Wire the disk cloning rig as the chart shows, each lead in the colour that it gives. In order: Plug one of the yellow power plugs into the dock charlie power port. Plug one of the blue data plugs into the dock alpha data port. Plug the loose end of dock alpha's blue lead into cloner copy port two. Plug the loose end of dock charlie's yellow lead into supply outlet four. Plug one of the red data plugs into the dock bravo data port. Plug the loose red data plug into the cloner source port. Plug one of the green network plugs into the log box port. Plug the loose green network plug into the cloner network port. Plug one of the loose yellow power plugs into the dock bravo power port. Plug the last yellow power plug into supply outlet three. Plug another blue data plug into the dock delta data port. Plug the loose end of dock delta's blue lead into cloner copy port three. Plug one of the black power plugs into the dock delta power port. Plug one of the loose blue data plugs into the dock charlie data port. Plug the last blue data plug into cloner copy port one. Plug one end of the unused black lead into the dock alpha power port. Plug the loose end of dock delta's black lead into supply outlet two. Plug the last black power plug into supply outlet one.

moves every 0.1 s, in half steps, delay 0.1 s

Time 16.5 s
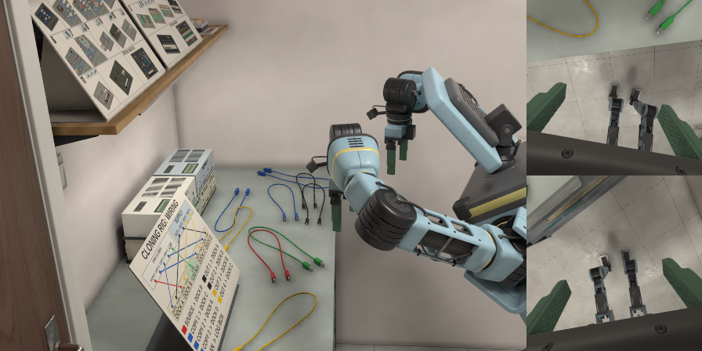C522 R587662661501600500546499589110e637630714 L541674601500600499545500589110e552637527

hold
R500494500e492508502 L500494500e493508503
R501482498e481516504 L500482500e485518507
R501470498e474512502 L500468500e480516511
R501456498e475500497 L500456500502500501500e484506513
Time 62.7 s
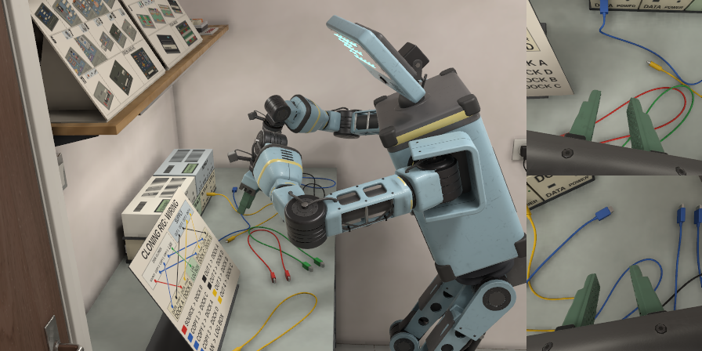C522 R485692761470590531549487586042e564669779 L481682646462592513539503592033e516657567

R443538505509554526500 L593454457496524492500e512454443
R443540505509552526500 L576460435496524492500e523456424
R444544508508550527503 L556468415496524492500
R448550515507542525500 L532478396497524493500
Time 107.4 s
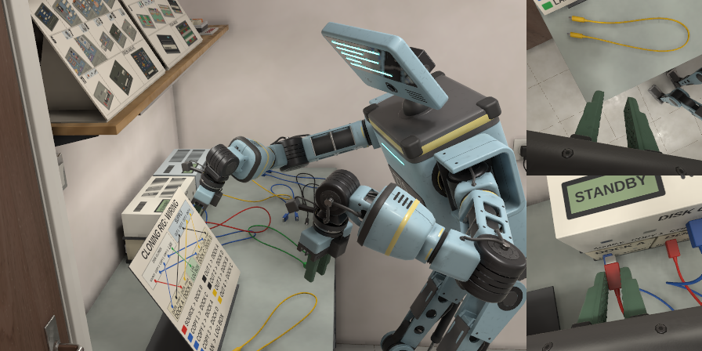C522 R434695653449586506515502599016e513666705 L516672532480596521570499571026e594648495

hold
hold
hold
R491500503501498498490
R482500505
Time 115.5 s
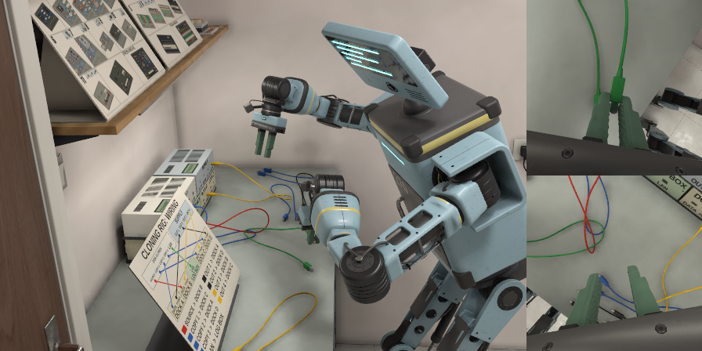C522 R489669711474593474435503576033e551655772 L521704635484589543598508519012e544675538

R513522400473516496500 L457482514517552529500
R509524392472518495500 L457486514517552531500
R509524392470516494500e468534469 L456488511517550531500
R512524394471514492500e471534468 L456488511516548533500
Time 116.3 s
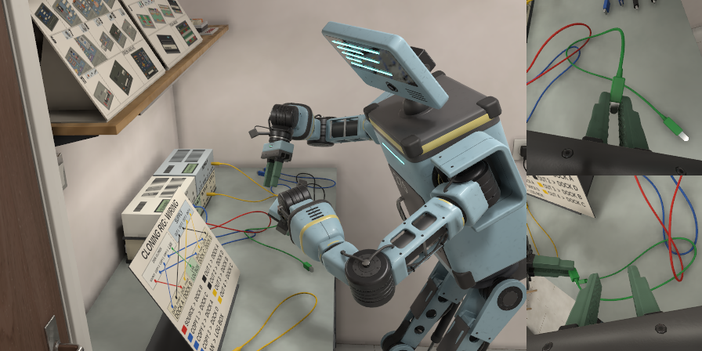C522 R495679667473579445455540580033e539671758 L502698640490568573575554460012e547677536

R509528426483508493500 L458492512519538542500
R498528446489506495497 L459490511519536542500
R495526465494502498500 L462492510518532541500
R496518485 L470492509515524535500
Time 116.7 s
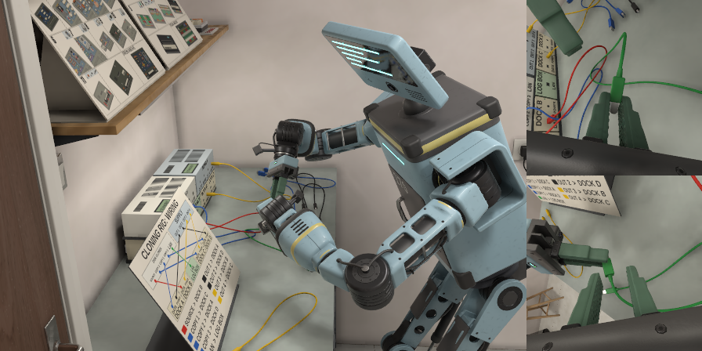C522 R497685653474574438461551577030e536678751 L493696642493554584542578453012e547682541

R498506496 L478496507511518527500
L488496504506510516500
hold
hold
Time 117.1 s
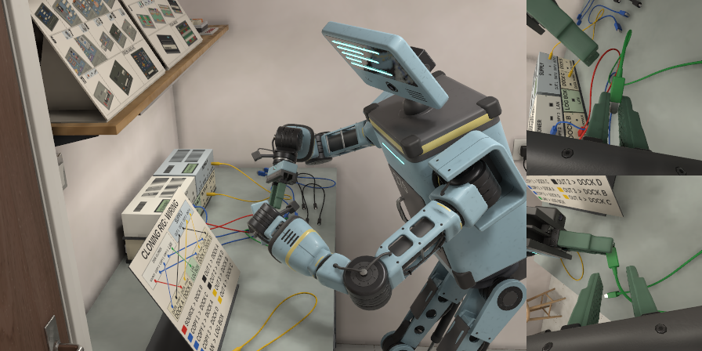C522 R496686652474574438461551577030e536679750 L489696644495547588523586455012e547684543

hold
R497512491
R493524478499500502500
R490532472
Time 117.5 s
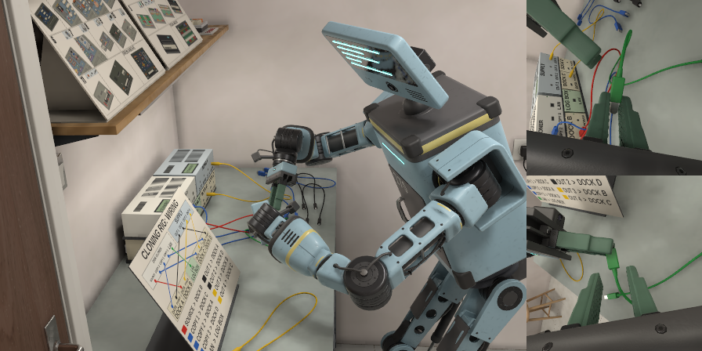C522 R496689650474573437461551576030e536681749 L489696644494547588523586455012e547684543

R491532474
R494526481
R495516487
R497506493
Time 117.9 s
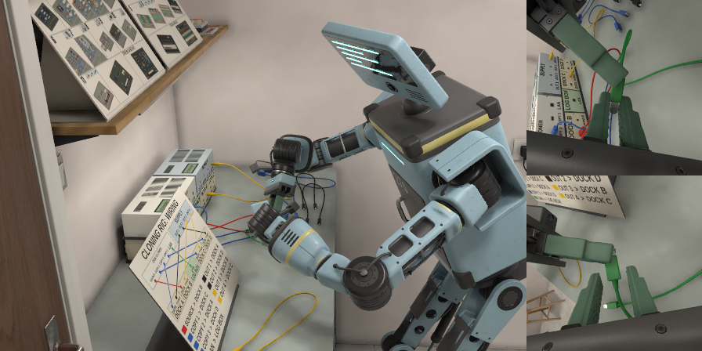C522 R494694645473573437461551576030e535684745 L489696644494547588523586455012e547684543

hold
hold
R500500500500500500470
hold
hold
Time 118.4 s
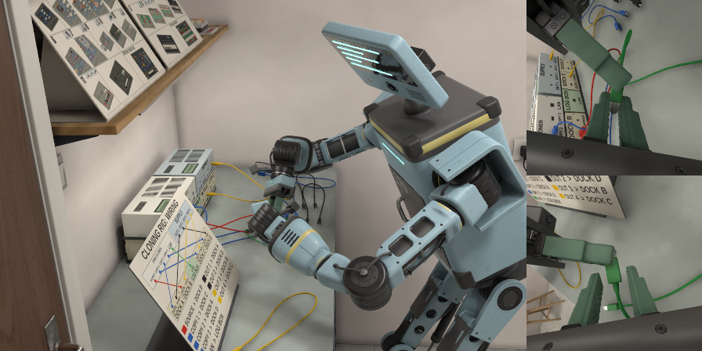C522 R494694645473573437461551576018e535684745 L489696644494547588523586455012e547684543

R500500500
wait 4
L500500500500500500517
hold
hold
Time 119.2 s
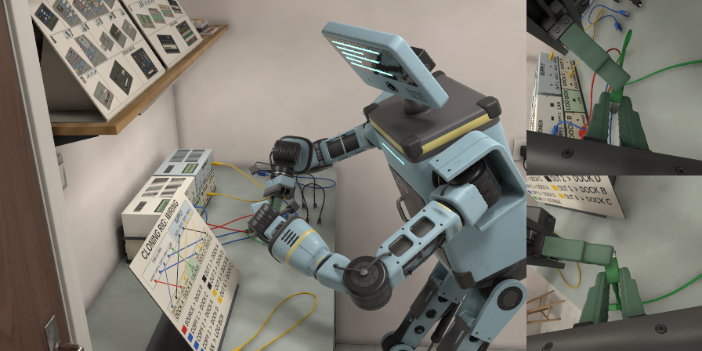C522 R494694645473573437461551576014e535684745 L489696644494547588523586455022e547684543

hold
L500496490e500492490
L501486474
L504478455498498496500
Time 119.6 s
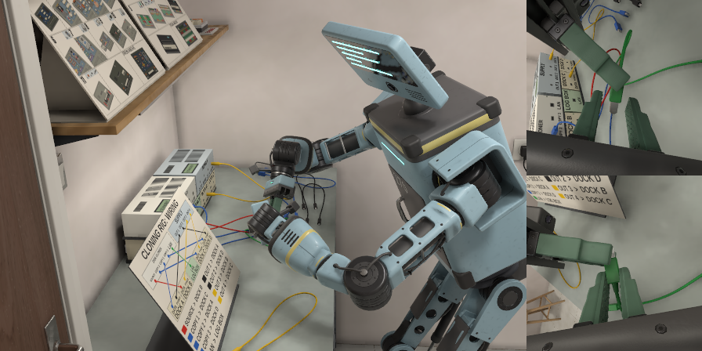C522 R494695645473573437461551576014e535684745 L489695642494547588523586455029e547683541

L510474436495492487500
R494498513504504501500 L514474423490484479500
R481494538510510500500 L519478416488478472500
R468488568516516501500 L521482413487474467500e528458434
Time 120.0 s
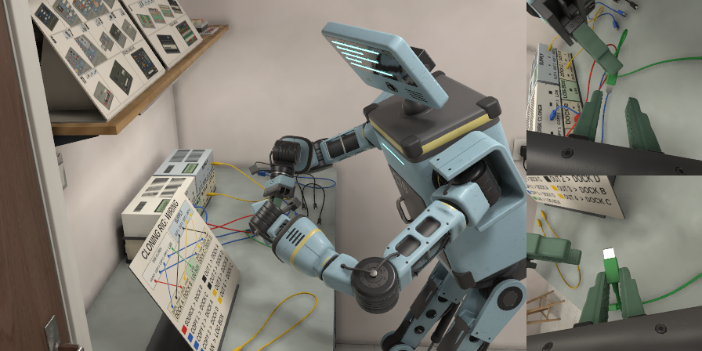C522 R493694647472574439462550578014e535682746 L491690628492552585537581453029e552677529

R458486590522522500500 L521482413486472464500
R452484603526526501500 L523482414484468463500
R449482606526528501500 L524484415483466464500
R449482606525528503500e507456532 L524486412483464464500
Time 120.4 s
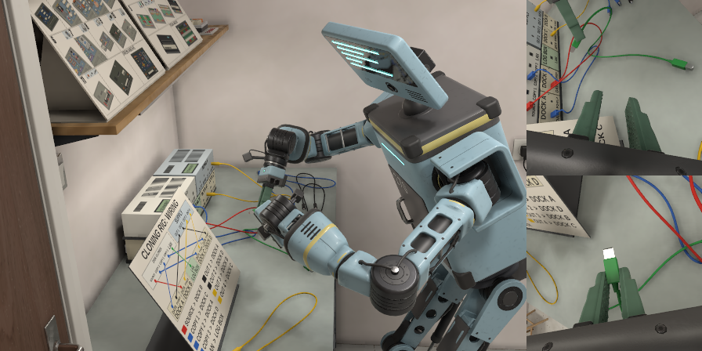C522 R484691667463583457476536590014e536675754 L496686609489564576566562458029e559668517

R450482604525526505500 L524486412485462465500
R449484603525526505500 L524486412485460465500
R450488601524528504500 L524486412485458468500
R451492597523526506500 L523484414485458468500e543458462
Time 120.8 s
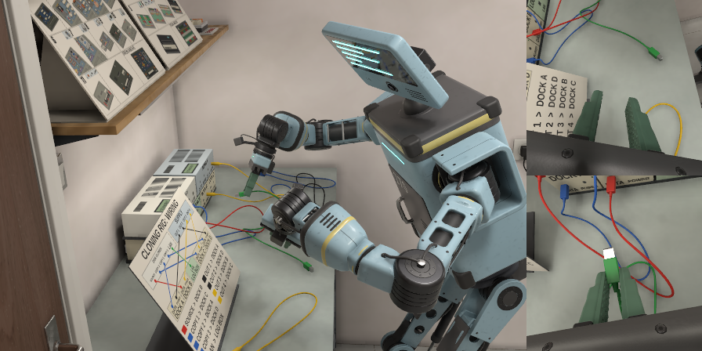C522 R473688689455587481494518598014e538667759 L501683590486575565589538475029e568660507

R448496593523526506500 L524484412486456471500
R448516576520522506500 L524484412486456474500
R449540550514516505500 L524484412486454474500
R452562528508508503500 L524484412486452474500
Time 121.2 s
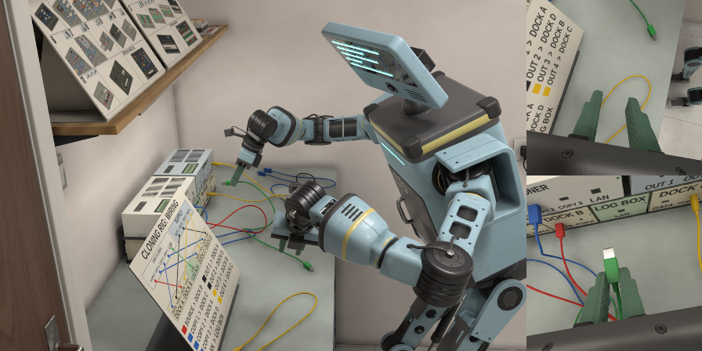C522 R463688706450587501510505599014e538666760 L506679573484583554598520500029e576654502

R455568513503504502500 L524484412487452477500
R461568507e495518487 L524484412486452481500
R464566502 L524484412488450482500
R467558502 L523484414489450485500
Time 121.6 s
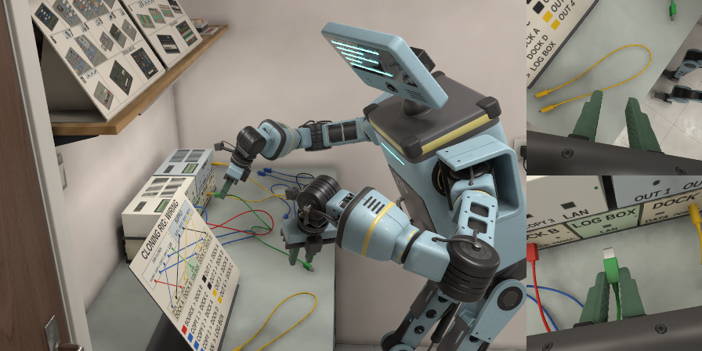C522 R453704710449586506514501599014e537671756 L511675552481591537592503538029e588648496

R472550502 L522484418489452488500
R476538503 L520486429491460489500
R481524504 L515488442491468492500
R487514501 L510492464495478494500
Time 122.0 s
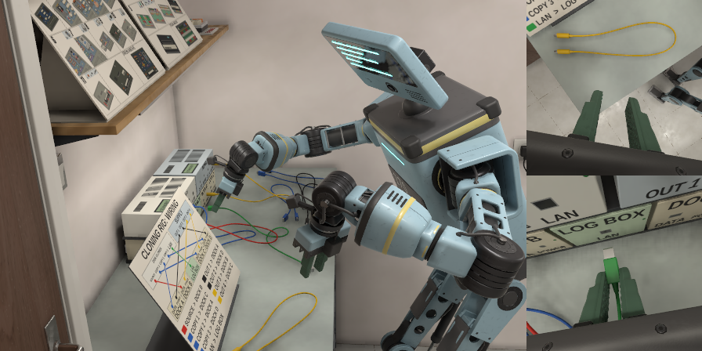C522 R447713711449586506514501599014e535674753 L516672535480595524575499566029e595645494

L504498483
L501500496500498500500
hold
hold
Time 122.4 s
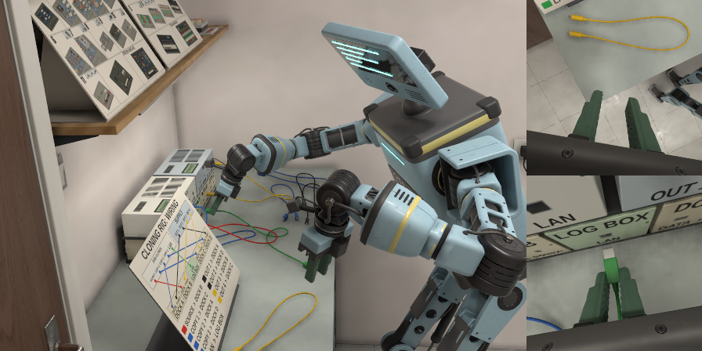C522 R445715711449586506514501599014e535675752 L517671532480596521570499571029e596645494

R491500503502500504500
R479500505503502507500
R476500503
R479500503
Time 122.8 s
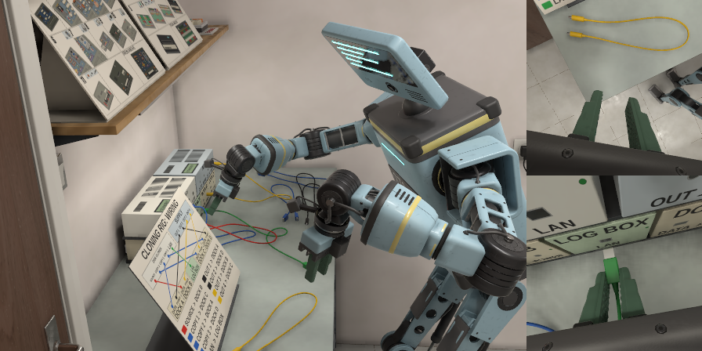C522 R443715712447584507515501599014e534675751 L517671532480596521570499571029e596645494

R479500503
R475500505
R472500505
R474500506
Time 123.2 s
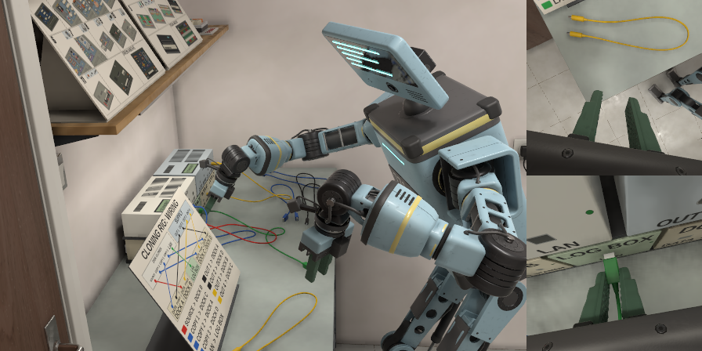C522 R439715712448585507515501599014e532675748 L517671532479596521570499571029e596645494

R477500506
hold
hold
R483500503
R491500503
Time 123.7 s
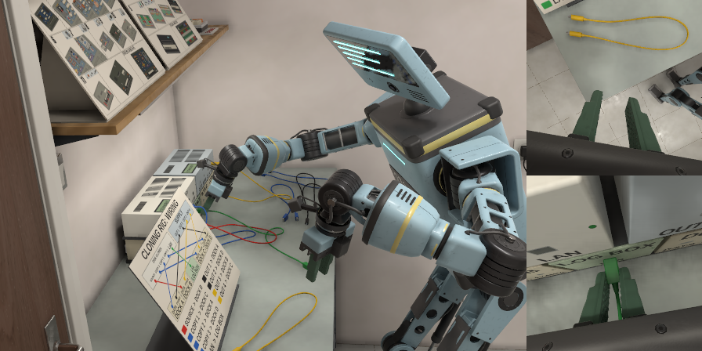C522 R439715712448585507515500599014e532675748 L517671532479595521570499571029e596645494

R499500502
R504500501
R506500499
hold
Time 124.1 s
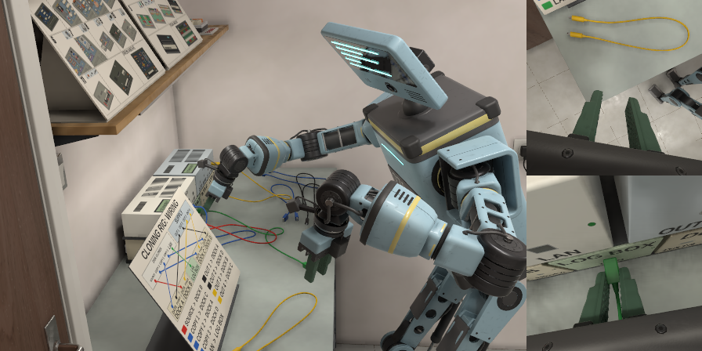C522 R439715712447584507515501599014e532675749 L517672532480596521570499571029e596645494

hold
R496498499
R489498502
R486498503
hold
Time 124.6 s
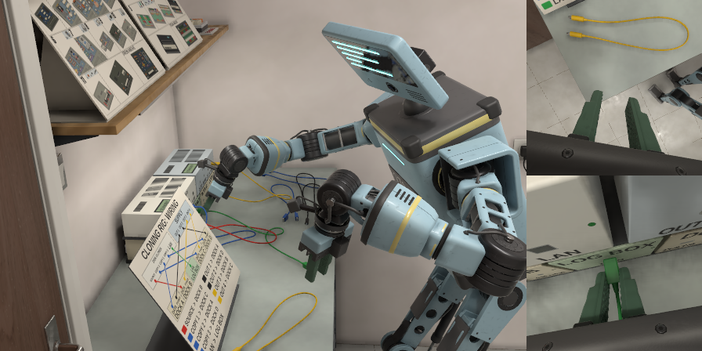C522 R439715712448585507515501599014e532675748 L517671532479596521570499571029e596645494

R493500503
R496500502499500504517
R499500502
hold
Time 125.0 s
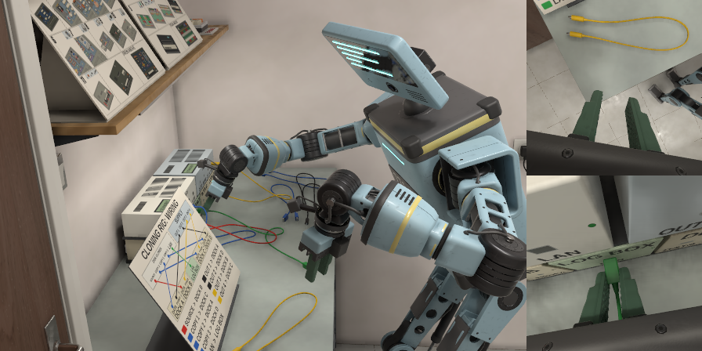C522 R438714713447584507515501599022e532675749 L517671532480596521570499571029e596645494

hold
R503496499 L501502506
R511480498 L502512528500502500500e497496501
R524460497 L504522558500504500500
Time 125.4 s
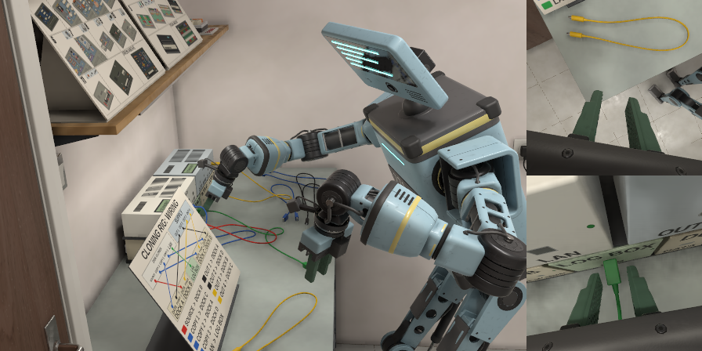C522 R439714712447584507515501599031e533675749 L517672533480596521570499571029e595645494

R535440495 L501530588500506500500
R545430494501498498500e510470528 L496538604502508501500
R551422493501496498500e509464530 L488542610502510501500
R557420495501492496500 L484542612502508501500
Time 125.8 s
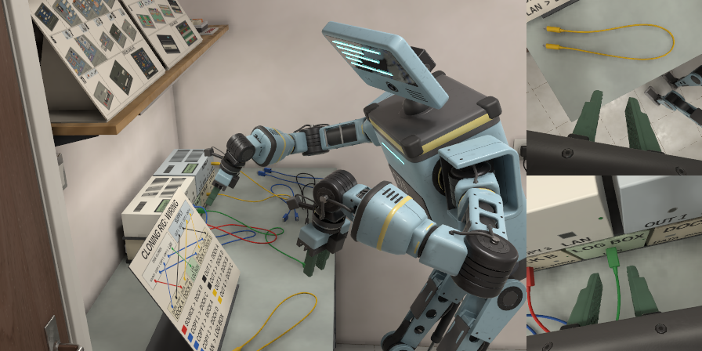C522 R447701711446584507514501599031e535669755 L517679552480595523574499567029e586648497

R564422498501484491500 L485542618502508501500
R569424501503474488500 L490540621502508501500e420522540
R576430506505462486500 L497540624502510501500
R579438508506452485500 L502538625502508504500
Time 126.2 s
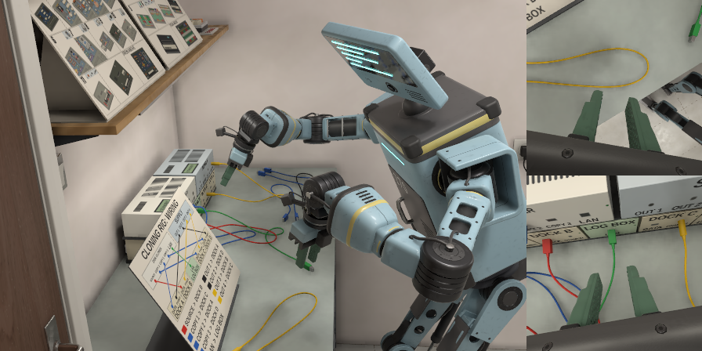C522 R459686711450586503503499600031e538663760 L514687575481595524577499563029e572652503

R580448511505446482500 L520542623503508502500
R577454511504442483500 L533540617502508501500
R574462512500442486500 L540542608502508501500
R568468510499444487500 L538544601502508501500e447530563
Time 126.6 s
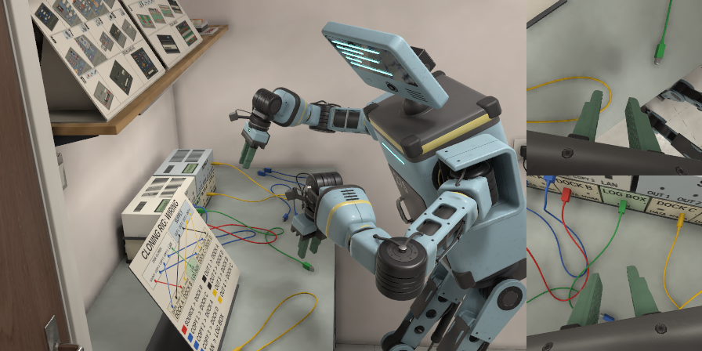C522 R478673713462592488460496592031e548654770 L519697604482595527582500558029e553661520

R556474510500452490500 L526546590502506501500
R540480508499464494500 L510546574502506501500
R521488505498480496500 L498544549
L495540525
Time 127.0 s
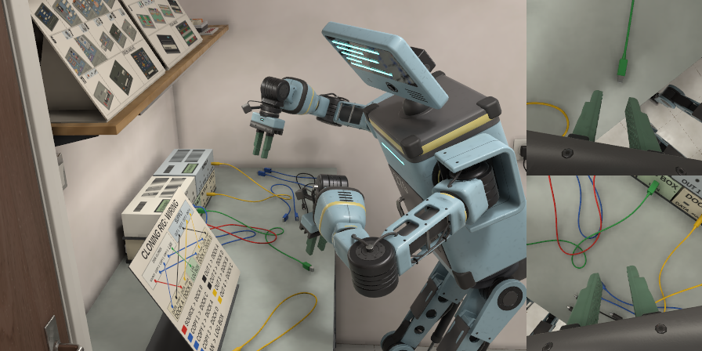C522 R488668715473594478434499575031e553651774 L523707622482594528584500554029e545667532

R501500498 L496524509
hold
L500500500
hold
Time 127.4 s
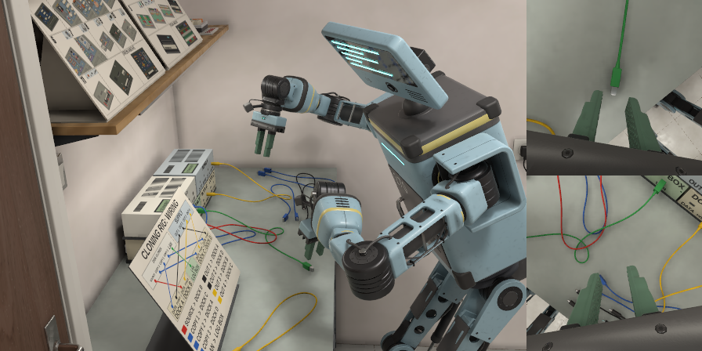C522 R489668715474594477433499574031e553651774 L523711624482594529584500554029e545669533

L500504500500500500497
L498520503500496500500
L494538508500492500500
L494550513
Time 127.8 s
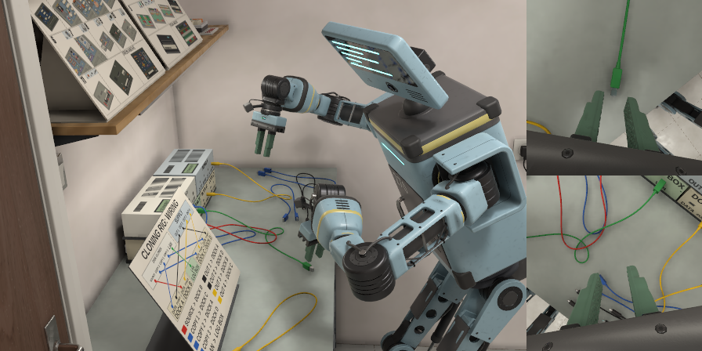C522 R489668715474594477433500574031e553651774 L522715625482594528583499556026e545672534

L494550513499496502500
L493540510
L495526507
L498512503502500501497
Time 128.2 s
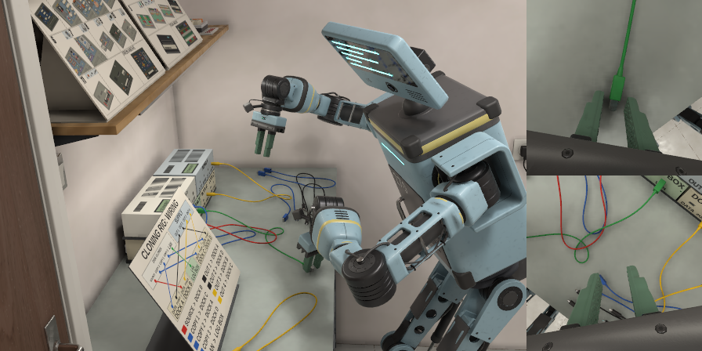C522 R489668715474594477433500574031e553651774 L521724627481594527582500558026e546677536

L499504502502500501497
L500504500500498500477
hold
hold
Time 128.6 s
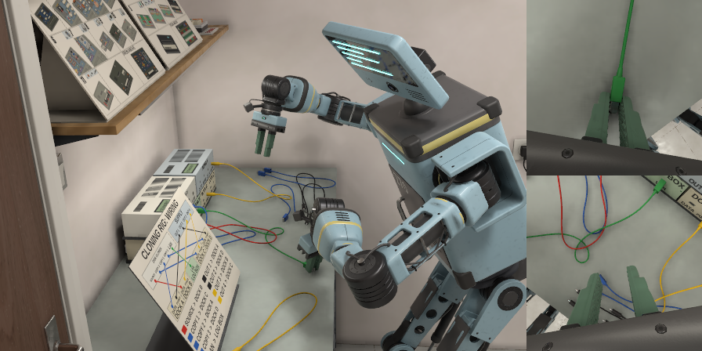C522 R489668715474594477433500574031e553651774 L521724627480594528582500558012e546677536

hold
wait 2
L489486505500500500506
L484466513e480476515
L478442521500504500500
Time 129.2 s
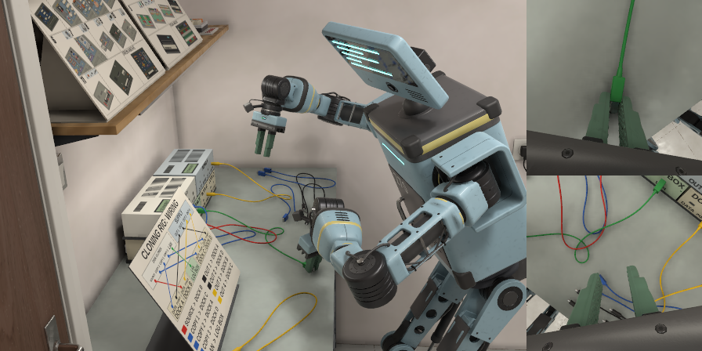C522 R489668715474594477433500574031e553651774 L520722628480594528581500558012e545675538

L475432526501510503500
L468430529504524508500
R501502496 L464434528511540512500
R504500473493506500500 L463442523513550516500
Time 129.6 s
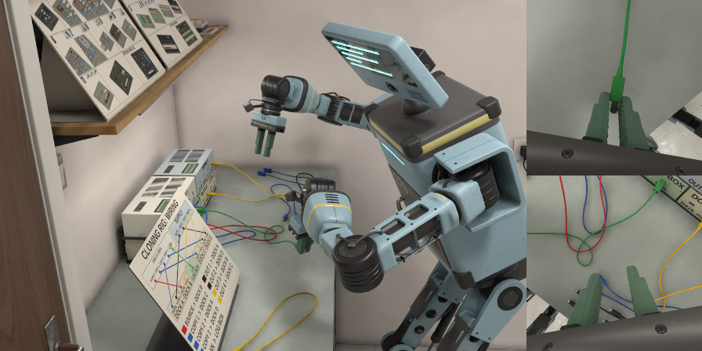C522 R489668715474594477433500574031e553652774 L514708634481593532588502547012e540667541

R507498444484510499500 L463452518515556520500
R513498417478514497500 L465458515515556525500
R516498399475516495500e467514477 L468464512515556527500
R517496393472516495500 L469466513516556530500
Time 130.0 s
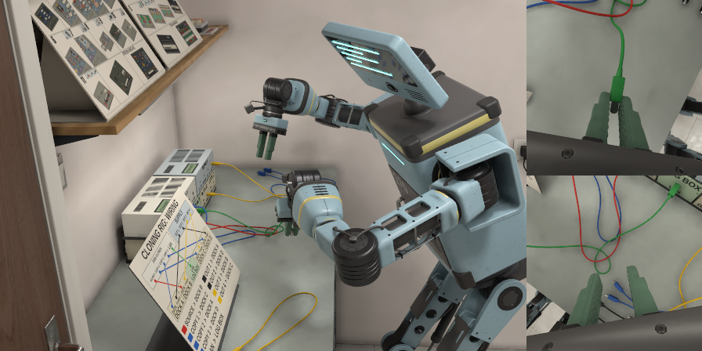C522 R491668701473591468440510579031e548654770 L506698638483585549599514509012e540665539

R517496393470516494500 L472470512516554533500
R516498395471516492500 L472472512518552534500
R515498396472516491500 L472472510518550537500
R514500398472514491500 L472474510517548538500
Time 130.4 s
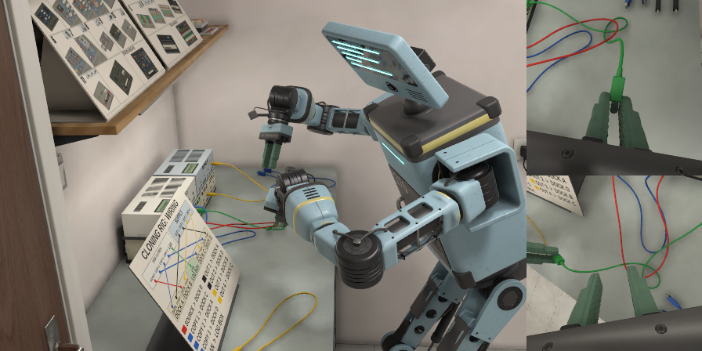C522 R494667678473583452450531581031e539660763 L500691640487575565589538475012e542667537

R513502403474512492500 L473474508518546541500
R511506413478510493500 L473474511518546544500
R506512424483508493500 L473474508520544545500
R500520444488506497500 L474474509518540544500
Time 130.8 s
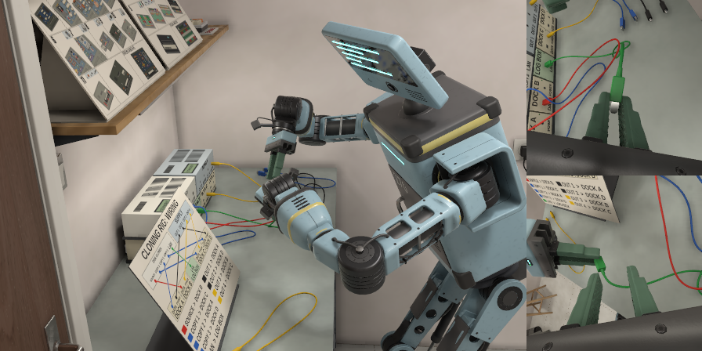C522 R497668658474576440460548578031e532666753 L494686642491561578560566455012e542671538

R495522465 L475476507518534541500e500518510
R496516485 L481480506517526536500e500514510
R499506494 L486486503512520528500
L493492503506510516500
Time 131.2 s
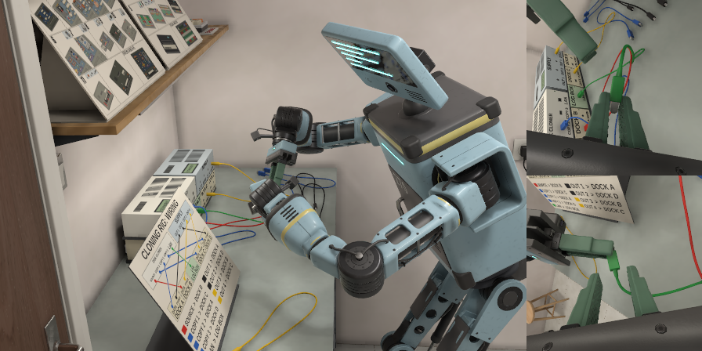C522 R496671652473574438462551577031e530669750 L489681643494549587529585455012e543674541

hold
hold
hold
R494512491498498499500 L500500500
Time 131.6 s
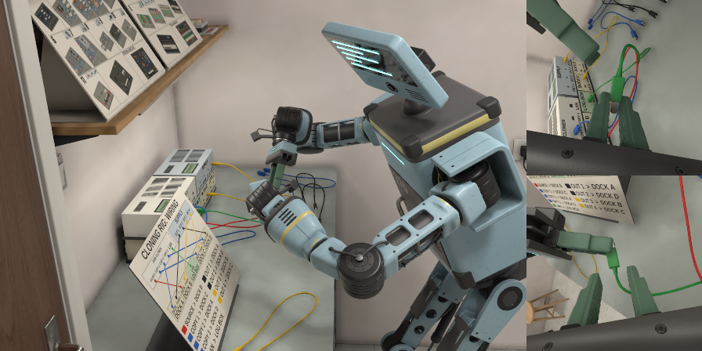C522 R496671652473574438462551577031e530669750 L488680644494547588524586455012e543675541

R492524480498496499500
R491532474
R491530474500498500500
R492524480
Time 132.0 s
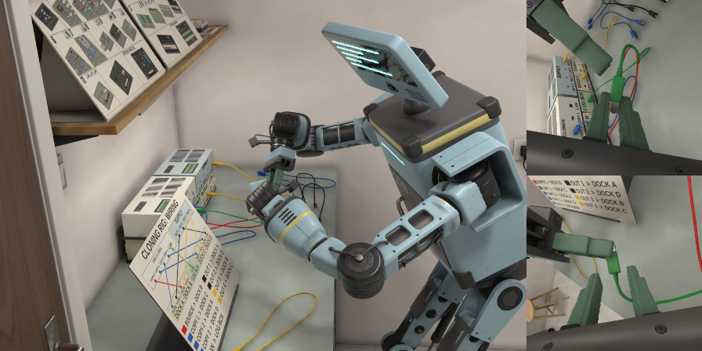C522 R494676648475573437460552576031e529672746 L488681644494547588524586455012e543675541

R495516487
hold
hold
R500500500
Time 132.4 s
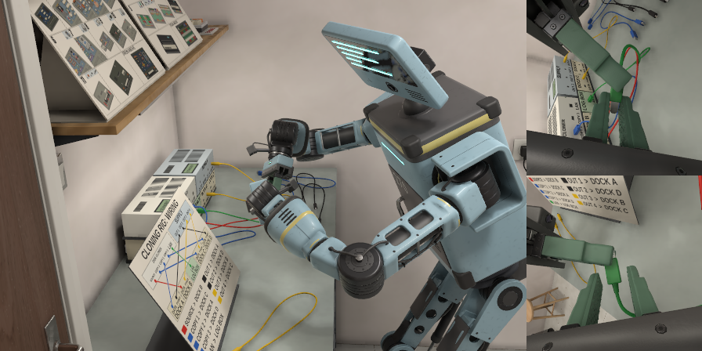C522 R494679645475573437460552576031e529673745 L488680644494547588524586455012e543674541

R500500500500500500469
hold
hold
hold
